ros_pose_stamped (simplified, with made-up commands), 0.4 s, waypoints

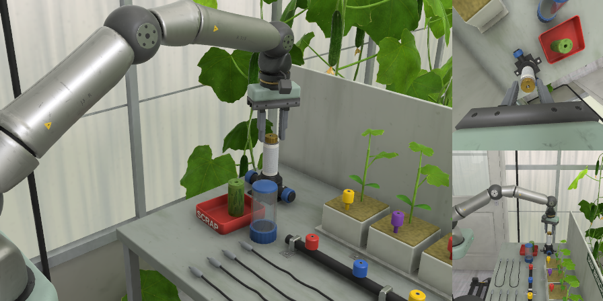R 725 31 158, 0 0 -100, -90 44 0, 38. Base. Camera -135 -781 653, 60 68 -41, 75 -66 0
pose: {position: {x: 0.7251, y: 0.0309, z: 0.1582}, orientation: {x: 0.529, y: -0.849, z: -0.001, w: 0.002}}
gripper: {position: 0.0380}
base: {forward: 0.0000, left: 0.0000, turn_left: 0.000}

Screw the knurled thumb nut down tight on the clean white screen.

pose: {position: {x: 0.7248, y: 0.0315, z: 0.1581}, orientation: {x: 0.843, y: -0.538, z: 0.003, w: 0.000}}
base: {forward: 0.0001, left: 0.0000, turn_left: 0.000}
